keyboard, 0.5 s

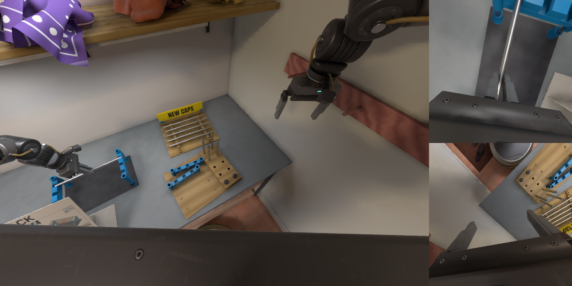R 265 336 345, 0 100 0, -100 0 2, 110. L -631 686 305, 22 97 13, 52 -1 -85, 10. Base. Head 1 54. Camera 777, 0 82 57, 100 0 0

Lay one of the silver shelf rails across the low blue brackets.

L> z21
